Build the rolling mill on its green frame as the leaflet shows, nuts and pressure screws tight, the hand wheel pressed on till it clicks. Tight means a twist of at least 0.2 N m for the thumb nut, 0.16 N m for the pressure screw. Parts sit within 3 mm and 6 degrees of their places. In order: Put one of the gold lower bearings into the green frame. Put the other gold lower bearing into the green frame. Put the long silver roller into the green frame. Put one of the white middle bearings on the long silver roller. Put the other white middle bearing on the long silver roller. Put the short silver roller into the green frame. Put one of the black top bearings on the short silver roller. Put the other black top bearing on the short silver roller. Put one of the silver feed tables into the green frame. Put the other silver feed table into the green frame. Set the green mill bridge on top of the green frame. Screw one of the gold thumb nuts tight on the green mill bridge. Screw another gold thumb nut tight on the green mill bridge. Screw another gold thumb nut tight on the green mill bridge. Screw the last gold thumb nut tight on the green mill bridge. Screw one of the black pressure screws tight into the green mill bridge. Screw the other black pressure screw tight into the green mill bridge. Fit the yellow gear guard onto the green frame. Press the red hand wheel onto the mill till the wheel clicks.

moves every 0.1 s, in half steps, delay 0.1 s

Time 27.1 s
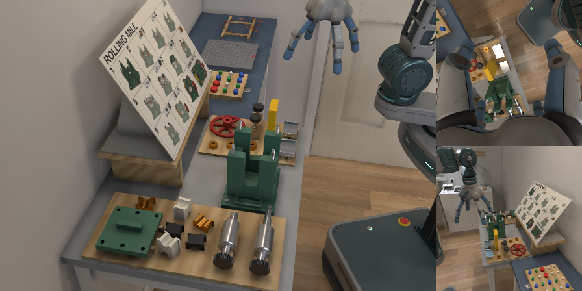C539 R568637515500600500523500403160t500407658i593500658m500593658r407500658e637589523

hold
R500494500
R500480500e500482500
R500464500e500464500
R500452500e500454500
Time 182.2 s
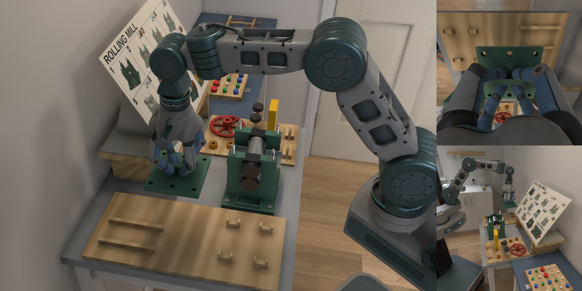C539 R482664437499600500445500583021t500479656i521500656m500519656r481500656e549588417

R598462575
R598474579t500519490i469499480r532499479
R597486581e554482507
R598498579
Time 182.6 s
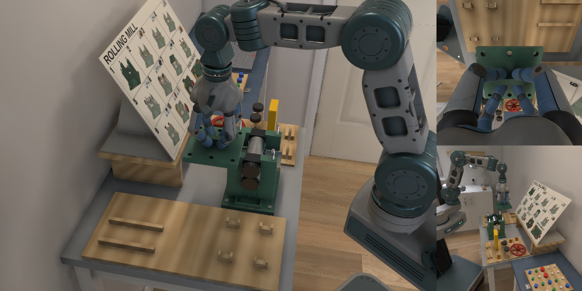C539 R502657452499600500445500583021t500479656i521500656m500519656r481500656e564579419

R597508577
R584512567i469499479r531499479
R565512551i469499479r531499479
R540508529i469499480r531499479
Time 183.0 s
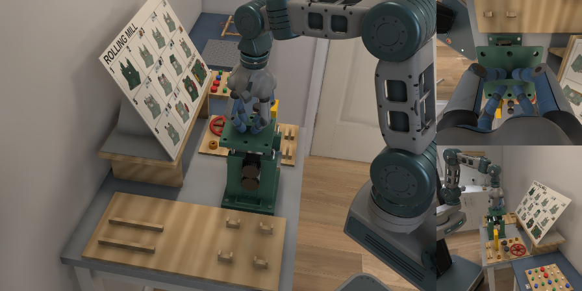C539 R521660467499600500445500583021t500479656i521500656m500519656r481500656e573577420

R517502512i469499480r532499479
Ri469499480r532499479
Ri469499480r531499479
Ri469499480r531499479
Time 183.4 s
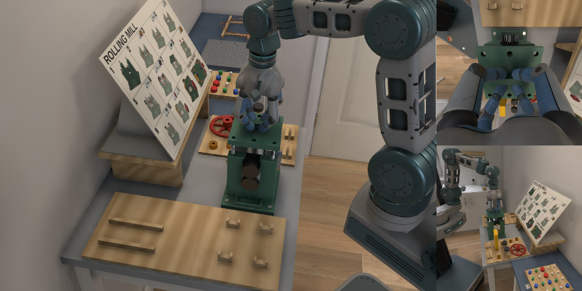C539 R524661469500600500445500583021t500479656i521500656m500519656r481500656e575576421

R502498501i469499480r531499479
R502504501i469499480r532499479
R502510501i469499480r532499479
R501516498503500499500i469499480r532499479
R501522498i469499480r531499479
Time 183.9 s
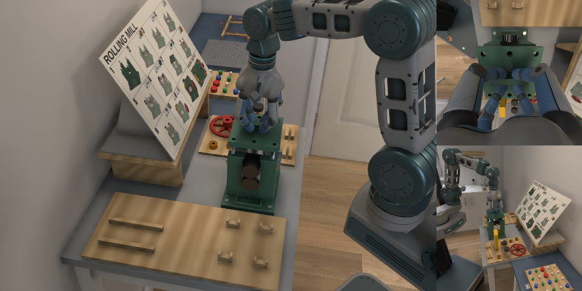C539 R525662470500600500445500583021t500479656i521500656m500519656r481500656e574576421

R501528498i469499480r531499479
R500528500i469498480r532498479
R500516500i469498480r532498479
R500502500i469498480r532498479
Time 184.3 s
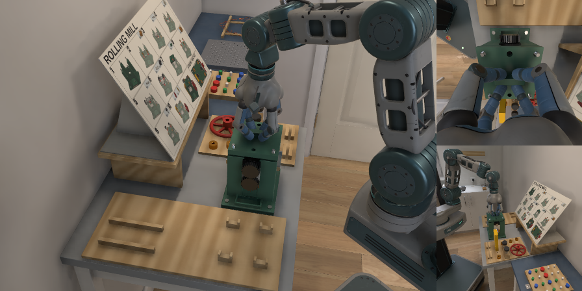C539 R525669469501600501445500583021t500479656i521500656m500519656r481500656e573577422

Ri469498480r532498479
Ri469498480r532498479
Ri469498480r532498479
R501500498t500510495i483499491m500484491r517499491
Rt500499500i500500499m500499500r501500500
Rt500498500i502500500m500502500r498500500
Rt500496500i504500500m500504500r496500500
R500502500t500494500i506500500m500508500r492500500
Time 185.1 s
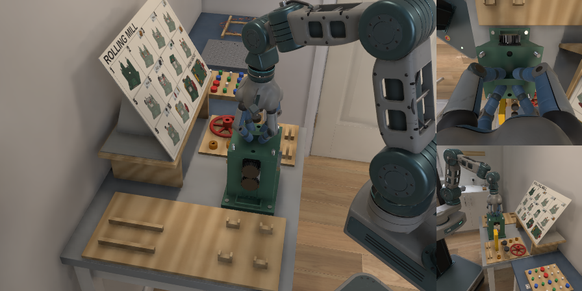C539 R524669469500600501445499583024t500478656i522500656m500521657r479500657e573577422

Rt500492501i508500501m500509500r491500500
Rt500495501i505500501r492500500
Rt500498501m500503501r497500501
R502490501
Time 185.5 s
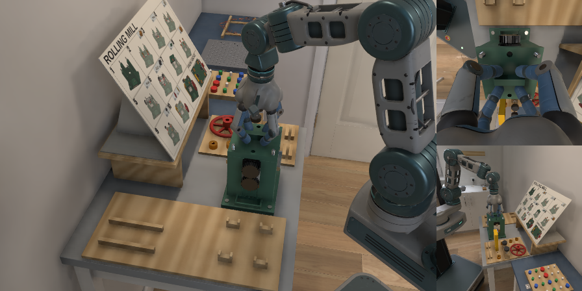C539 R524669469501600501445499583041t500470657i530500657m500530657r470500657e573577422

R502476501
R500464500
R500460500
R500470500
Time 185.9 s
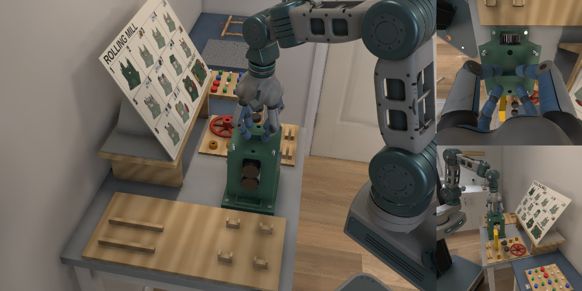C539 R525665469500600501445499583042t500469657i530500657m500531658r469500658e574577421

R499484502
hold
R500500500
hold
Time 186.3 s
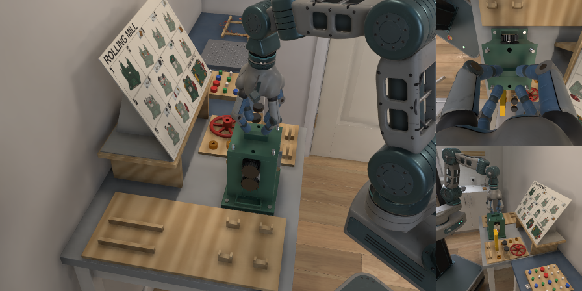C539 R524661469500600501445499583042t500469657i530500657m500531658r469500658e575576421

hold
hold
R492498518500482500500t500505500i496500500m500495500r506500500
R483496538497460501500
R477496555497434501500t500505500i496500500m500495500
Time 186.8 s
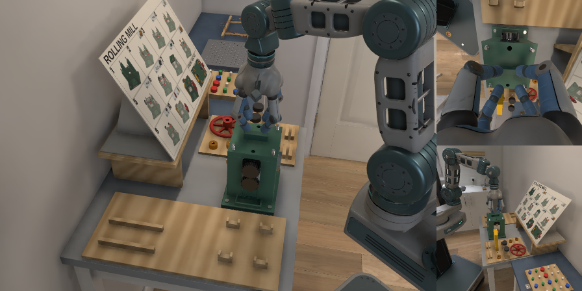C539 R523661471500600501437500578037t500472657i529500657m500528658r472500658e574576422

R477496560497414501500t500503499i496500499m500495498r505500498e468518547
R482496560497404501500t500509496i487500495m500486494r514500494
R485502557497400503500t500501500i499500500m500499500r500500499
R487514558498398504500t500498502m500503502r496500502
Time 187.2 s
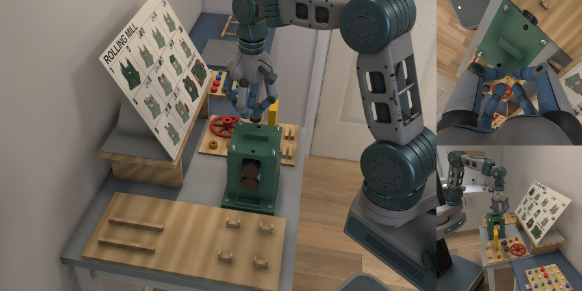C539 R519660484500600498404500526020t500480655i520500655m500519655r482500655e567579432

R488524556498398504500t500496502r493500503
R485540552498400505500
R485558552498400505500i501500501
R481582551499404506500e467538558
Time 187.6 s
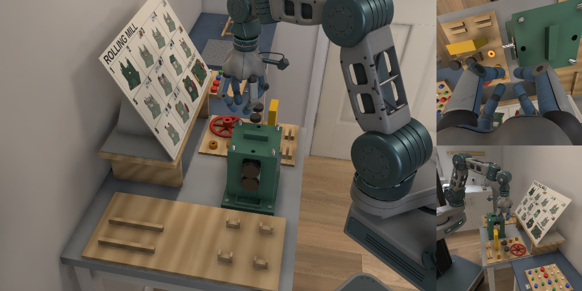C539 R516667495499600496411497454029t500476657i524500657m500524657r476500657e562582443

R477598547499410506500e463548558
R476610539500428504500
R476608533500450504500
R484590521501472503500
